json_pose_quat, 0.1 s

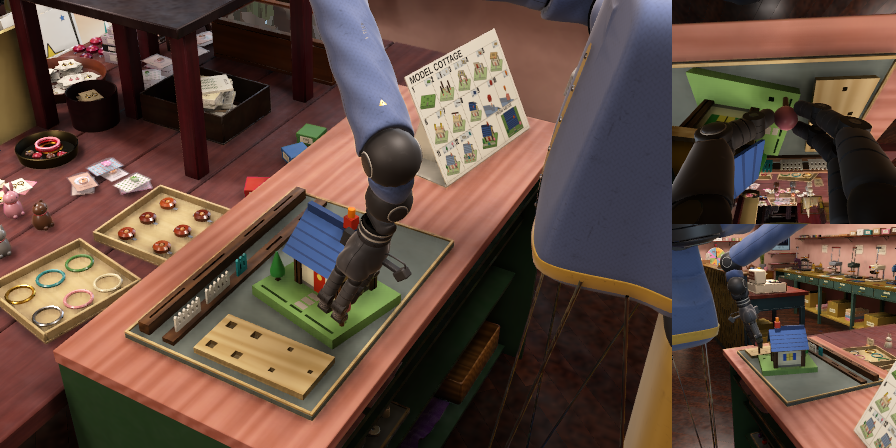R 479 158 108, 30 -7 -95, 29 96 2, 22, tips 0 -23 176, 15 22 178, -15 22 178. Camera 94 1303 1107, 27 -78 -57, -94 -33 0
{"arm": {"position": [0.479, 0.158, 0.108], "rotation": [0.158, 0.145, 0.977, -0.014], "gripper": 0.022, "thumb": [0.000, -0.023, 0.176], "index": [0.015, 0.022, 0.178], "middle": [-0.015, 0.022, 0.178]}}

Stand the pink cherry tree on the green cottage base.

{"arm": {"position": [0.483, 0.136, 0.106], "rotation": [0.156, 0.205, 0.966, -0.023], "gripper": 0.008, "thumb": [0.000, -0.012, 0.173], "index": [0.015, 0.013, 0.175], "middle": [-0.015, 0.014, 0.175]}}
